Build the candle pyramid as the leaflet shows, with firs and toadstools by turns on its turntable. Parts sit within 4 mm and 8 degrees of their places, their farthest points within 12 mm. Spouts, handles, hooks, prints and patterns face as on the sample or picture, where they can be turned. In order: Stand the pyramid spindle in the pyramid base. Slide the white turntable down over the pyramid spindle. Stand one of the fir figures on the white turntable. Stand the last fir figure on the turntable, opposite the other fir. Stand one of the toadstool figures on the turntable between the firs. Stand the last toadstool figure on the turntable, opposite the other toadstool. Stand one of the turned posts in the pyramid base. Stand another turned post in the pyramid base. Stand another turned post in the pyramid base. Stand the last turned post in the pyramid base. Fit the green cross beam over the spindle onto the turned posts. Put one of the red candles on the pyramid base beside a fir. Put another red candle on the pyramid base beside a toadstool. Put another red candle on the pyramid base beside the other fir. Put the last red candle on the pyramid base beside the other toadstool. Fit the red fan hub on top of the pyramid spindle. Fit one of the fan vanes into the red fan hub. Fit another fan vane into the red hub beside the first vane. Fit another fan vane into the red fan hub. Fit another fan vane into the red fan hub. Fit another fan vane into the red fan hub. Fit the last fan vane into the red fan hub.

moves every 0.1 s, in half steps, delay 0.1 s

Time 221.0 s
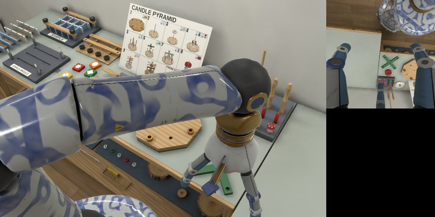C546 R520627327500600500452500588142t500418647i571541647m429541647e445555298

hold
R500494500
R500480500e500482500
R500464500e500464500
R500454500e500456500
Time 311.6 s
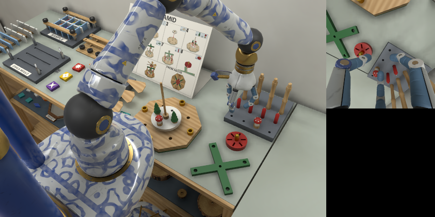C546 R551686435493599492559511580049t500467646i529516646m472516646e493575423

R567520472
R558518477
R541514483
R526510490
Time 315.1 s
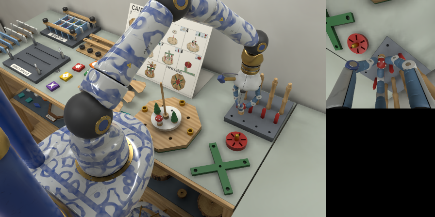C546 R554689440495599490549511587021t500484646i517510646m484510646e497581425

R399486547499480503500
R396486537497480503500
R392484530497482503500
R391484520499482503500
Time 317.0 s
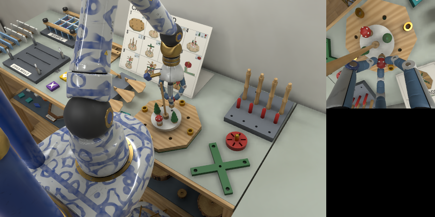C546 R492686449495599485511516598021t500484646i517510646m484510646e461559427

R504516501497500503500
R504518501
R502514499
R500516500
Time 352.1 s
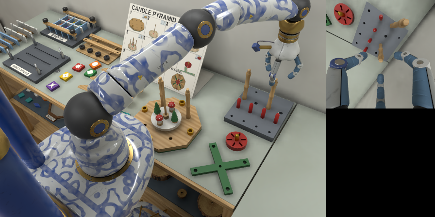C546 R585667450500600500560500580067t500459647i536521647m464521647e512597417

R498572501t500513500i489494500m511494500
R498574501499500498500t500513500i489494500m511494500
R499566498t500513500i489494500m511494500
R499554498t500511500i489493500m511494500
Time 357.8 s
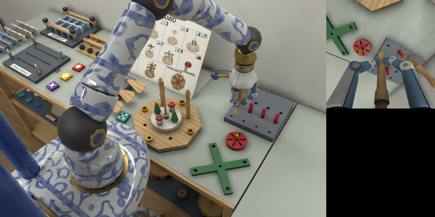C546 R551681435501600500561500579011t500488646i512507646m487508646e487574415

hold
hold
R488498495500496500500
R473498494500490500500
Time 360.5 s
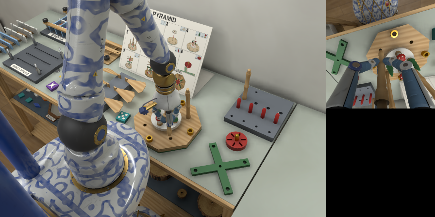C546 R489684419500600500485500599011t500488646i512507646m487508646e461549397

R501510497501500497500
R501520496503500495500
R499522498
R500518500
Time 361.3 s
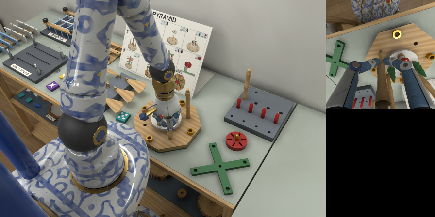C546 R489690419502600501485499599010t500489646i512508646m488507646e465552401

Rt500506497i490495495
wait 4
R503506501499500503500
R505512503496500506500
R506518504494500508500
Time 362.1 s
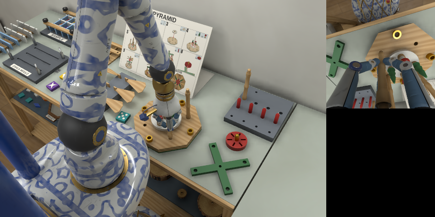C546 R489690419502600501485499599010t500489645i512508646m488507646e466552401

R503522503496500508500
R503526501i491495495m510496495
R500528500
hold
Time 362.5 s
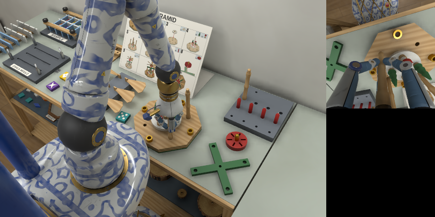C546 R490693419497600498485501599010t500489645i512508646m488507645e469555404

Ri490494495m508495496
R499510498
R499504498498500501500e493504511
R500500500e490500508
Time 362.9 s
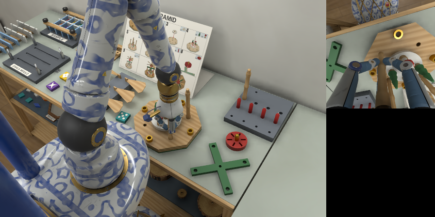C546 R490694419497600499485501599010t500489645i512507646m488507645e470555404

R500496500
hold
hold
R500496500
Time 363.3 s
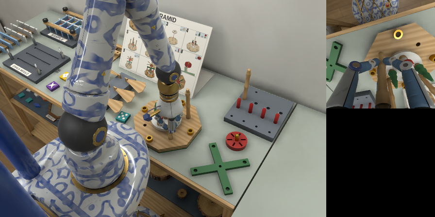C546 R490694419497600498485502599010t500489646i512508646m488507646e469555405

hold
Rm510494495
R500498500
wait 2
R500504500
R499510498
R499516498499500498500
R497520499
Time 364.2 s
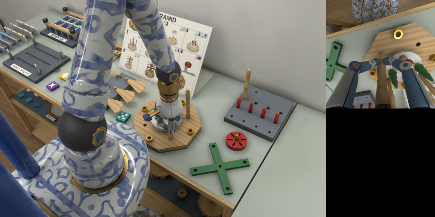C546 R490694419497600498485501599010t500489646i512507646m488507646e469556405

R498520501
hold
R500514500
R500506500
R500500500
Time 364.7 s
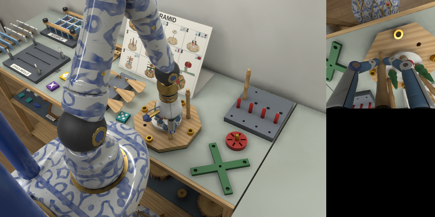C546 R490694419498600498485501599010t500489646i512507646m488507646e469556405

R499496498
R499496498
hold
R500496500
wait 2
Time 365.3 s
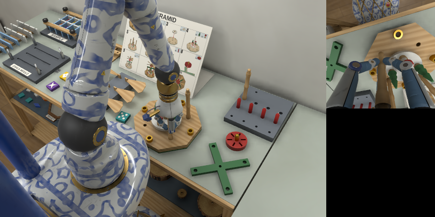C546 R490694419498600498485502599010t500489646i512507646m488507646e468555405

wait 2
R500506500
R500514500
R499520498
R499528498
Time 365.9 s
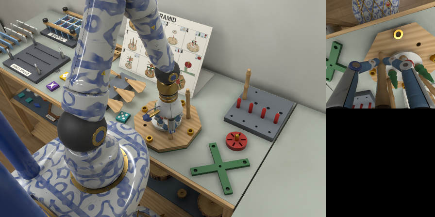C546 R490694419498600498485502599010t500489646i512507646m488506646e469556405

R500528500
R500526500
R500522500
R500516500
R500510500
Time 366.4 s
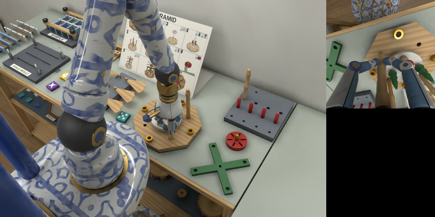C546 R490694419498600499485501599010t500489645i512507646m488506646e469556405

R500504500
R500498500
R500494500
hold
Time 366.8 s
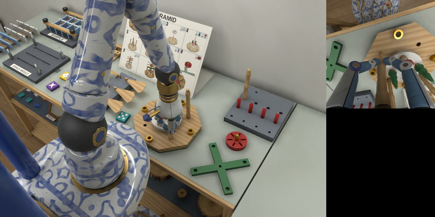C546 R490694419498600498485502599010t500489646i513507646m488507646e468555405

hold
R500496500
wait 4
R500506500
R499514498
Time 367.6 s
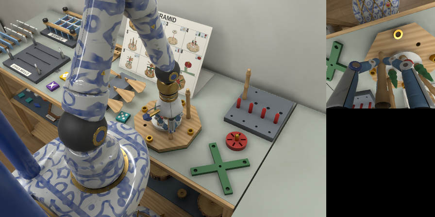C546 R490694419498600498485502599010t500489646i513507646m488506646e468555405

R499522498
R500528500
R500528500
hold
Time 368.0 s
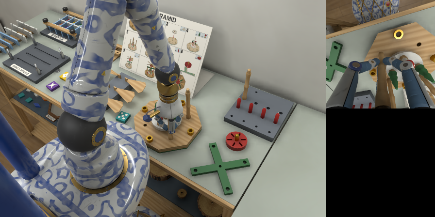C546 R490694419498600498485501599010t500489645i513507646m488506646e469556405

R500522500
R500516500
R500510500
R500504500
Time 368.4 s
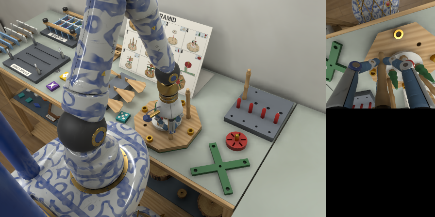C546 R490694419498600498485501599010t500489645i513507646m488506646e469556405

R500498500
R500494500
hold
hold
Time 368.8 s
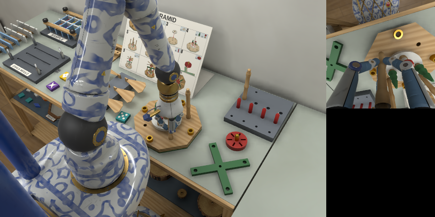C546 R490694419498600498485502599010t500489646i513507646m488506646e468555405

R500496500
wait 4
R497496499502500499500
R497496497506500498500t500506497i490494495m509496495
R496496495505500496500
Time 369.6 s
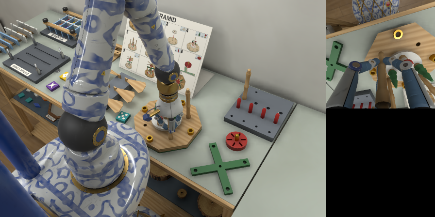C546 R490693419498600499485501599010t500489646i513507646m488506646e468555405

R497498497503500497500
R497498499
R499498498502500499500
hold
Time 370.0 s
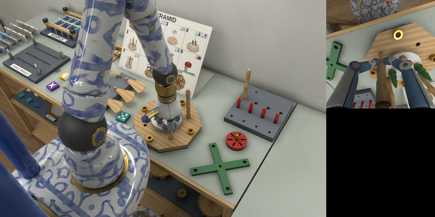C546 R490693419500600501485499599010t500489646i513507646m488506646e469554403

hold
Rt500505498i491495495m509498496
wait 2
Rt500502499i495497498m504499498
Rt500500499i500499500m500499500
Rt500499500i501500500m499500500
Rt500498500i501501500m499501500
Rt500498500i502501500m498501500
Rt500497500i502502500m498502500
Rt500491500i507504499m493505500
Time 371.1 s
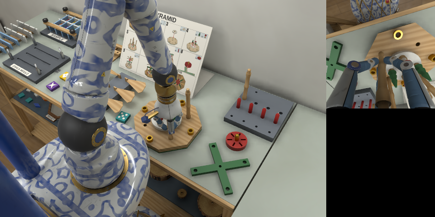C546 R490693419500600502485498599015t500486646i515508647m486507646e469554402

Rt500485500i511507499m489508500
Rt500482501i515509500m485510501
Rt500481500i516509500m483510500
Rt500482500i516509500m484509500
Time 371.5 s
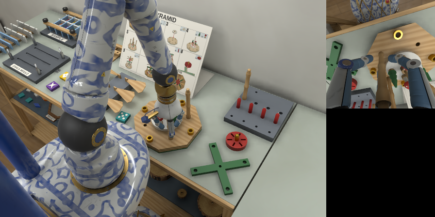C546 R490693419500600502485498599041t500472646i525514646m476514647e469554402

Rt500488500i510506500
hold
hold
R500492500
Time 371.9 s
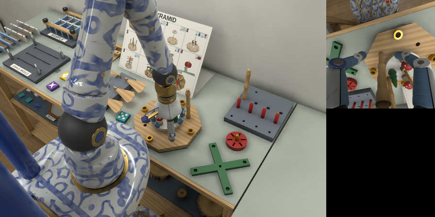C546 R490693419500600502485498599075t500454647i539523647m461523647e469554402

R500480500
R500464500
R500450500
R500434500
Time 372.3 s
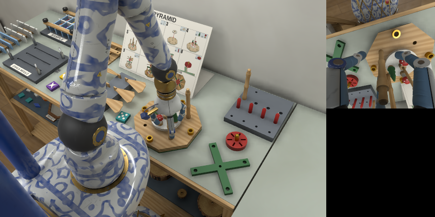C546 R490688419500600502485498599076t500454647i539523647m460523647e465551400

R500418500
R503416501
R503430501
R513450508498502501500
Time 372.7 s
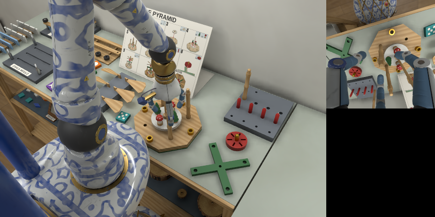C546 R490671419500600502486498599076t500454647i539523647m460523647e455544387

R532470521498506501500
R554484535498512501500
R574490547500516500500e527520556
R588494556500518500500
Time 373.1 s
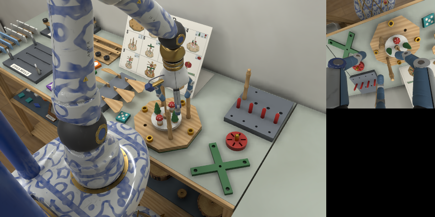C546 R496665423500600501490499600076t500454647i539523647m460523647e454544386

R593496558500518500500
R594496558499518498500
R595494559501518497500
R595494559502518499500
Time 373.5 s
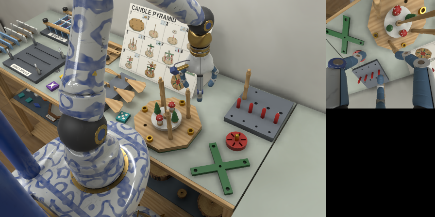C546 R519663436500600500506500600076t500454647i539523647m460523647e463551400

R597496559502518499500
R597496559501520497500
R595494559501520497500
R597494559502518499500
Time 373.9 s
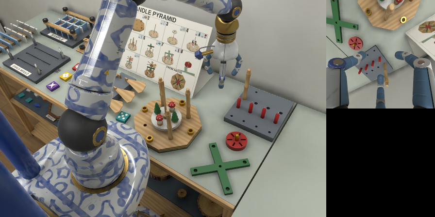C546 R539661449500600500520500598076t500454647i539523647m460523647e475562411

R597494559502518499500
R589498553501518497500
R576506545501516497500
R555514533502512499500
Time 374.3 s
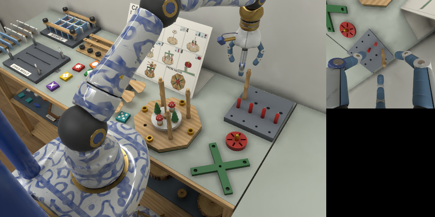C546 R559660461500600499533501595076t500454647i539523647m460523647e490581419

R533522517502508499500
R515518508
R503508503502502499500
hold
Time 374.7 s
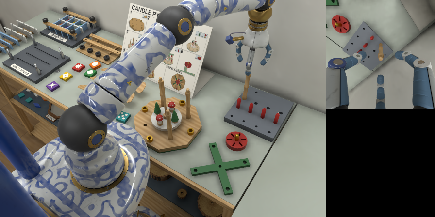C546 R565664465500600500537501593076t500454647i539523647m460523647e498595420

R500500500
hold
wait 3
R500512500499500498500t500506500i495497500m505497500
R500526500t500511500i490494500m510495500
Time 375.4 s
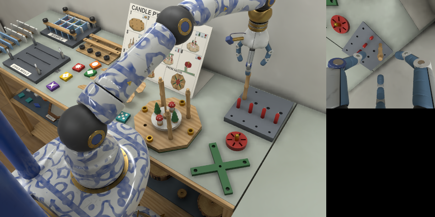C546 R565664465500600500537500593076t500454647i539523647m460523647e498595420

R497544499t500512500i490494500m510494500
R497562499t500512500i490494500m511494500
R500572500t500512500i489494500m511494500
R500576500t500512500i489494500m511494500e501534515
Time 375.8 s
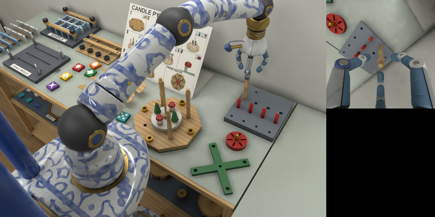C546 R565674465500600500537500593052t500467647i529517647m470517647e498597421

R499568498t500512500i489494500m511494500e500532513
R499554498t500512500i489494500m511494500
R500538500t500502499i497498499m503498499
R500526500t500506497i492495496m508495496
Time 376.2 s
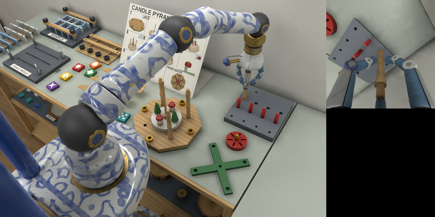C546 R565688465500600500537500593022t500482647i517510647m483510647e499604423

R500514500t500503500i496498500m504498500
Rt500503499i497498499m503498499
Rt500505498i494497497m506496497
Rt500507496i490494494m510494494
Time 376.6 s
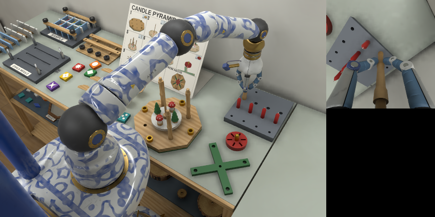C546 R565692465501600500537500593014t500485646i513507646m487508646e499606423

Ri491495495m509495495
hold
Ri492496496
hold
R500496500
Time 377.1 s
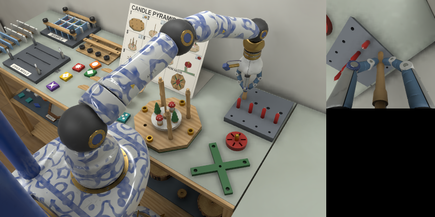C546 R565692465501600500537500593011t500487645i511507645m488507645e499606423

R500486500
R500476500
R496466499
R488458502
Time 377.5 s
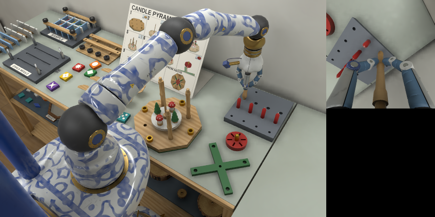C546 R565689465501600500537500593011t500487645i511507645m488507645e499604423

R463456504
R439456507
R418454506
R406452503498498501500
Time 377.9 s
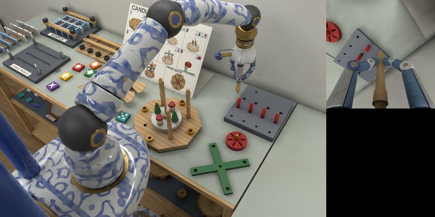C546 R555679466501600500537499593011t500487645i511507645m488507645e492592424

R401452501
R403450498498500501500
R403450494
R402450490
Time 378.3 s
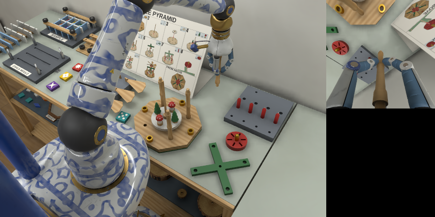C546 R534669466501600500537499593011t500487645i511507645m488507645e476574423

R404448483
R405448480
R404450477e433446457
R405452472
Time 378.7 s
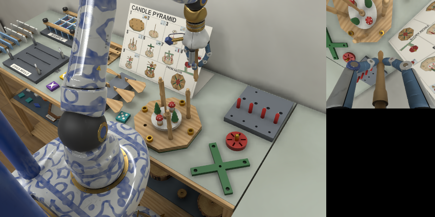C546 R513658462501600501537499593011t500487645i511507645m488507645e461560415

R405458468
R405464461
R406476457498498501500
R409488452
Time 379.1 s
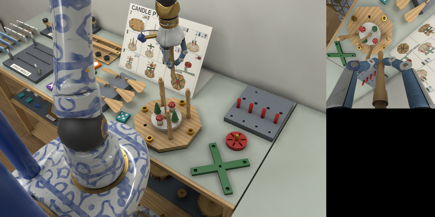C546 R492650454501600501537499593011t500487645i511507645m488507645e449549401

R417506451
R424524453
R433548457
R443570460
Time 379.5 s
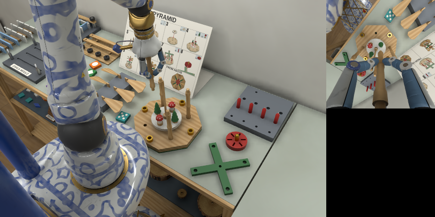C546 R475653444501600500536499593011t500487645i511507645m488507645e444543387

R458588467
R471596476
R485592486
R493582492
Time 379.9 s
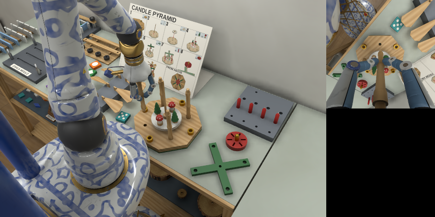C546 R466673438501600500536500593011t500487645i511507645m488507645e443545393

R496560495
R499536496
R500516500
hold
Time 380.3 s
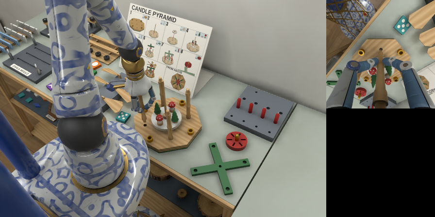C546 R465684437501600500536500593011t500487645i511507645m488507645e444550405

R500500500
hold
hold
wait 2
R498510501
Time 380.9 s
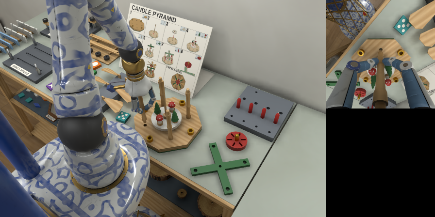C546 R465685437501600500536500593011t500487645i511507645m488507645e445551406

R496518499
R497520499
R500518500
R500514500
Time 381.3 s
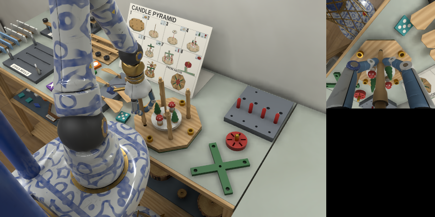C546 R465688437501600500536500593011t500487645i511507645m488507645e446552408

R500512500
hold
R500504500
hold
